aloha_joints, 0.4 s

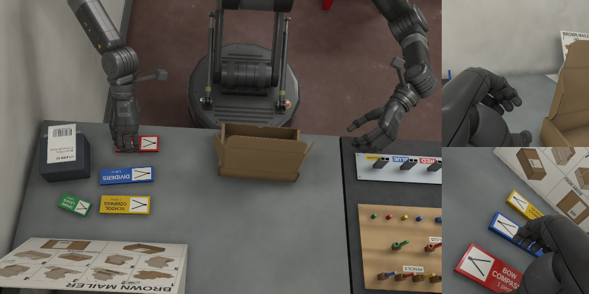R joints 115 66 -124 104 64 -43 48, 540 -340 826, 0 0 -100, 100 7 0, 73, tips 16 3 124, 21 91 125, 4 91 125, -13 92 121, -27 93 108. L joints 27 47 -6 102 90 -47 12, 553 246 918, 20 -77 -60, -93 4 -36, 35, tips 15 -22 125, 21 -72 125, 4 -72 125, -12 -72 122, -27 -75 109. Torso joints 209. Base. Camera 1062 -107 1920, -41 1 -91, -4 100 3
[0.476, 0.824, -0.104, 1.774, 1.567, -0.822, 0.206, 0.37, 0.015, -0.022, 0.125, 0.021, -0.072, 0.125, 0.004, -0.072, 0.125, -0.012, -0.072, 0.122, -0.027, -0.075, 0.109, 2.003, 1.144, -2.158, 1.821, 1.125, -0.743, 0.846, 0.76, 0.016, 0.003, 0.124, 0.021, 0.091, 0.125, 0.004, 0.091, 0.125, -0.013, 0.092, 0.121, -0.027, 0.093, 0.108, 0.209, 0.000, 0.000, 0.000]

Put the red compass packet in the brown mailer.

[0.476, 0.824, -0.104, 1.774, 1.567, -0.822, 0.206, 0.37, 0.015, -0.022, 0.125, 0.021, -0.072, 0.125, 0.004, -0.072, 0.125, -0.012, -0.072, 0.122, -0.027, -0.075, 0.109, 1.989, 1.142, -2.159, 1.822, 1.104, -0.736, 0.862, 0.77, 0.016, 0.003, 0.124, 0.021, 0.091, 0.125, 0.004, 0.091, 0.125, -0.013, 0.092, 0.121, -0.028, 0.092, 0.108, 0.209, 0.000, 0.000, 0.000]
